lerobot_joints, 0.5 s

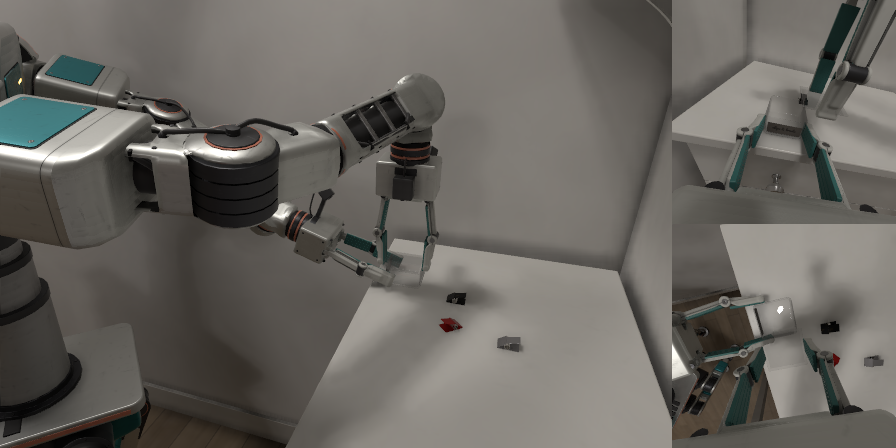R joints 88 35 -76 62 -140 117 122, 702 -353 75, 1 -1 -100, 71 -71 1, 66. L joints 79 -16 -112 50 -5 -27 -65, 710 -293 18, 67 -67 -31, -71 -71 0, 63. Torso joints 233. Camera 264 -975 485, 40 82 -42, 90 -44 0
{"right_j1.pos": 88.1, "right_j2.pos": 34.8, "right_j3.pos": -75.6, "right_j4.pos": 62.4, "right_j5.pos": -140.2, "right_j6.pos": 117.2, "right_j7.pos": 121.9, "right_grip.pos": 46, "left_j1.pos": 78.7, "left_j2.pos": -16.0, "left_j3.pos": -111.8, "left_j4.pos": 49.6, "left_j5.pos": -4.5, "left_j6.pos": -27.1, "left_j7.pos": -65.4, "left_grip.pos": 44, "t1.pos": 232.9}

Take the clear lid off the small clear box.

{"right_j1.pos": 80.8, "right_j2.pos": 43.6, "right_j3.pos": -73.6, "right_j4.pos": 71.8, "right_j5.pos": -139.1, "right_j6.pos": 112.5, "right_j7.pos": 124.7, "right_grip.pos": 43, "left_j1.pos": 78.8, "left_j2.pos": -16.1, "left_j3.pos": -111.8, "left_j4.pos": 49.6, "left_j5.pos": -4.4, "left_j6.pos": -27.2, "left_j7.pos": -65.4, "left_grip.pos": 37, "t1.pos": 232.9}
